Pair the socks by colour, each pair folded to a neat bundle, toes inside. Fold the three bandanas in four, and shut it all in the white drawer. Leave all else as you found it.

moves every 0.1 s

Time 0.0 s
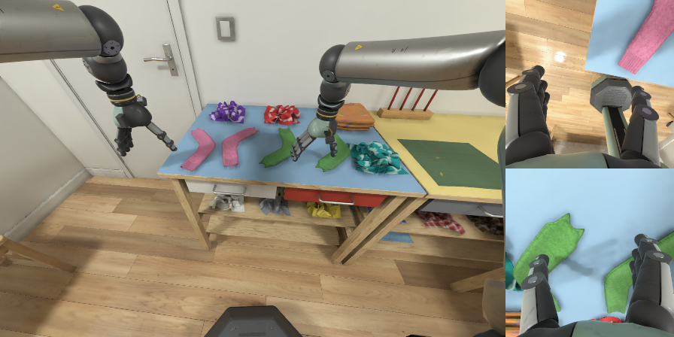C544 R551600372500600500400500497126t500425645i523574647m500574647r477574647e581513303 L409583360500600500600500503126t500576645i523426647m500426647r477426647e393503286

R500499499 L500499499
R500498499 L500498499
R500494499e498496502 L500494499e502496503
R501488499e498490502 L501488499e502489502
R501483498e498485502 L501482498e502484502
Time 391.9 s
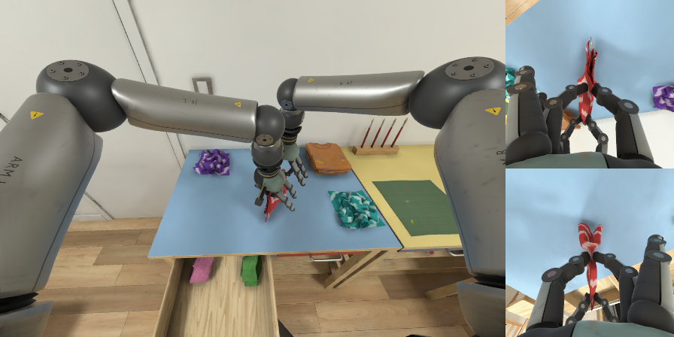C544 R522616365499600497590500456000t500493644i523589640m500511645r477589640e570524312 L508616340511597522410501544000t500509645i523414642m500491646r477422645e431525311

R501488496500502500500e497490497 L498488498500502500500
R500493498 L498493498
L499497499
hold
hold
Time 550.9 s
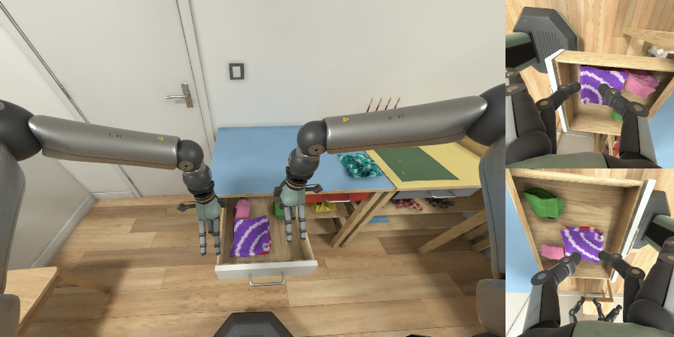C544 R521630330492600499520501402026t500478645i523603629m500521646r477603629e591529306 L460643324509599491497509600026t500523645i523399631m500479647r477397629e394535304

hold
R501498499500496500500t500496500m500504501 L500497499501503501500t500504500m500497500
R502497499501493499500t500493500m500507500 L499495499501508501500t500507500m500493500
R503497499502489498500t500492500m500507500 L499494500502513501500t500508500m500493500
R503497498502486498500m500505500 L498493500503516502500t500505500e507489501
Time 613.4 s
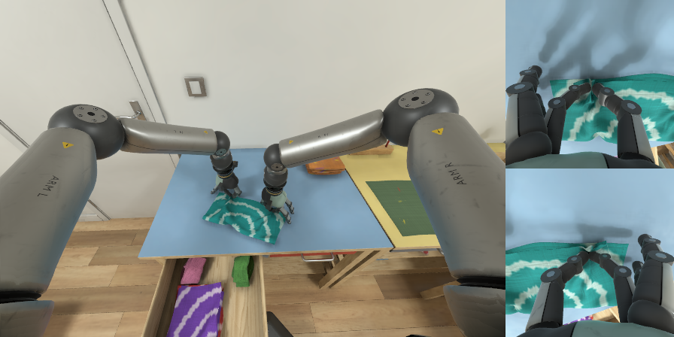C544 R515653346505599509591499459000t500490646i523578645m500506648r477578645e566536316 L468653366505599509591500459000t500513645i523423645m500495647r477413642e419542314

Re499504501
hold
hold
hold
hold
R502499501501500501500 L501499501
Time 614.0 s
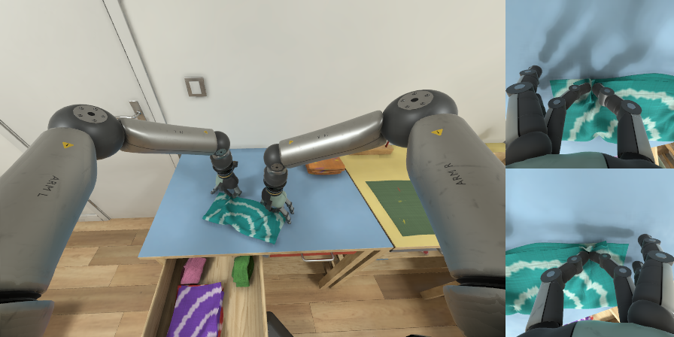C544 R515653346505599509591500459000t500490646i523578645m500506648r477578645e566537316 L469653366505599509591500459000t500513645i523423645m500495647r477413642e419542314

R503499503 L501499502
hold
hold
hold
L500499499
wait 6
Rt500513493i500503499m500480488r500503499 Lt500473484i500496498m500538471r500496497
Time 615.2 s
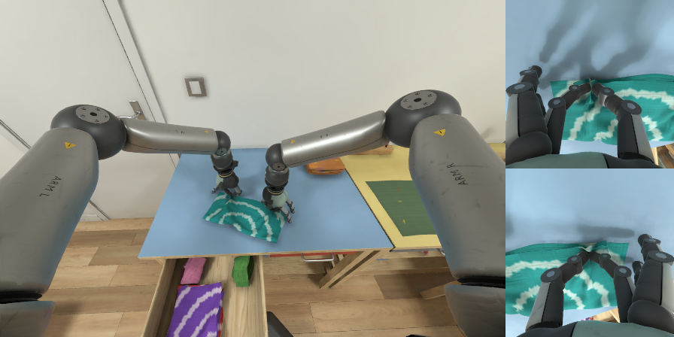C544 R515653347504599510591501459000t500490646i523578645m500506648r477578645e568537316 L469653367505599509591500459000t500513645i523423645m500495647r477413641e420542314

R501500499t500498498i500512494m500499496r500512494 L499499500t500492494i500487493m500513489r500492494
Rt500483499i500518490m500518499r500519488 Lt500512500i500486492m500484499r500486489
R501499499t500479500i500514492m500524500r500518488 Lt500519500i500483489m500475500
R501499499t500481500i500511492m500523501r500513491 L499499499500500501500t500522501i500485489m500472501
R501499498t500489500i500507494m500512500r500508494 Lt500513501i500490492m500484501
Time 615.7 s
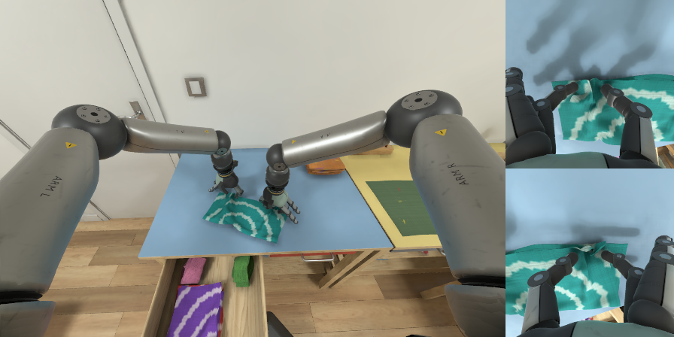C544 R516653347504599510591500459039t500471645i523597634m500528647r477600631e568537316 L468653367504599509591500459040t500529645i523401632m500471646r477404635e420542314

R501499498t500496500i500506495 L499499500t500505500i500494495m500495500r500494495
R501499499i500505496 Lr500494495
R501499499 L499499499r500494494
R501499499 L499499499r500497497
R501499499 L499499500r500498498
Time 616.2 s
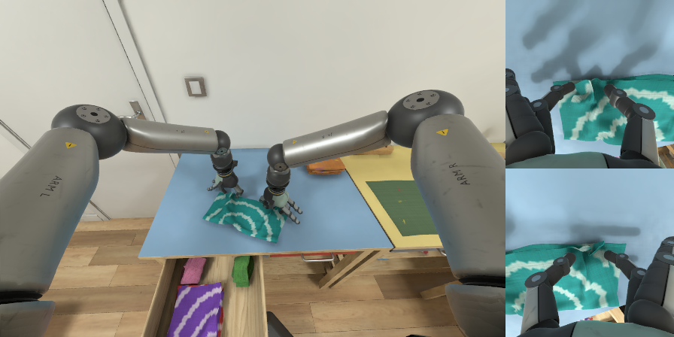C544 R516653347504599510591500459044t500469645i523602630m500530647r477603629e569537316 L468653368504599509591500459044t500532645i523397629m500469646r477400632e420542314

R501499499 L499499500
R501499499
R501499499 L499499499r500496497
hold
Lr500498498
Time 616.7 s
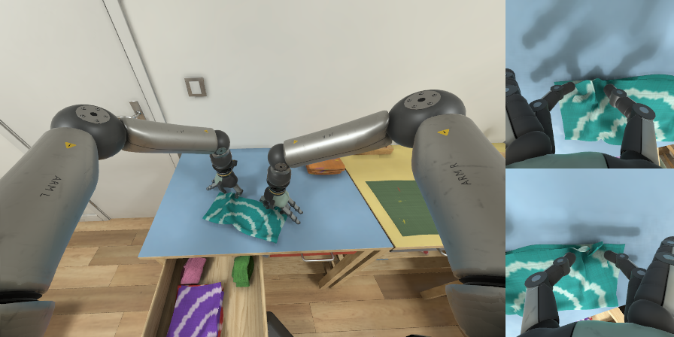C544 R517653347504599510591500459044t500469645i523602630m500530647r477603629e569537316 L467653368504599509591500459044t500532645i523397629m500469646r477397629e420542314

hold
hold
R500494498 L500494499
R501489498 L499489500
R501484498 L499484500
R502480498499500499500 L498480500
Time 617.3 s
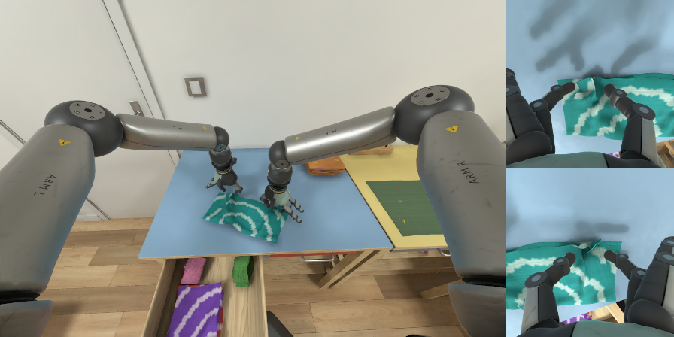C544 R517649346504599510591501459044t500469645i523602630m500530647r477603629e570534315 L467649368504599509591500459044t500532645i523397629m500469646r477397629e419540314

R502478499 L498478499
R502479499 L498479500
R501482498 L499483500
R501487498 L499487500
L499493499
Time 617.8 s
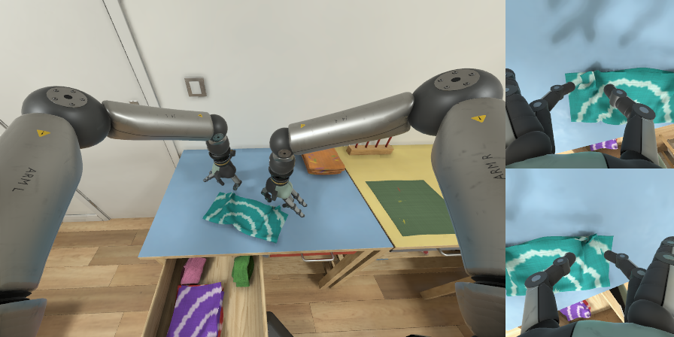C544 R518639346505599509591499459044t500469645i523602630m500530647r477603629e572528313 L466640369504599509591500459044t500532645i523397629m500469646r477397629e418534312

R500498499
R500499499
hold
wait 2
R499500500500503501500 L502499499500497499500
R499500500500506502500 L503499499499494499500
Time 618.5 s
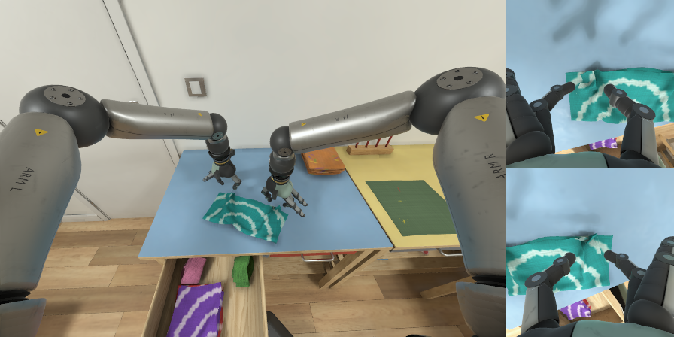C544 R518639346504600509590500457044t500469645i523602630m500530647r477603629e572528313 L467639369504599509592500461044t500532645i523397629m500469646r477397629e417534312

R498500501500509503500 L504500500498491498500
R497500502500512503500e500503501 L506501500498488498500
R497502502500514503500 L505502499498486498500
R497502501500514503500 L505502499498486498500
R497503500500514504500 L504503500497486498500
